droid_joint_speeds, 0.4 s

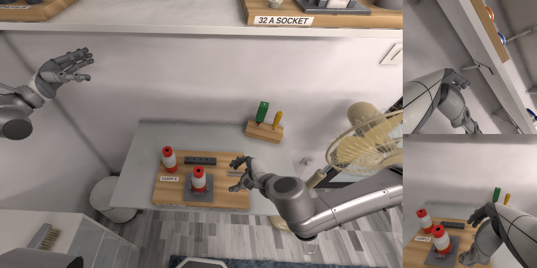R joints 59 54 -114 138 -15 -70 150, 430 -66 245, 7 53 -85, 99 -14 -1, 69, tips 12 8 134, 26 94 136, 7 94 135, -11 43 71. L joints -58 128 16 121 104 61 86, 584 396 541, 43 -90 10, -90 -43 -3, 104, tips 9 10 133, 25 -112 135, 7 -113 135, -11 -113 131. Torso joints 919. Camera 131 10 818, 64 7 -77, 11 -99 0

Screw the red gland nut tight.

done
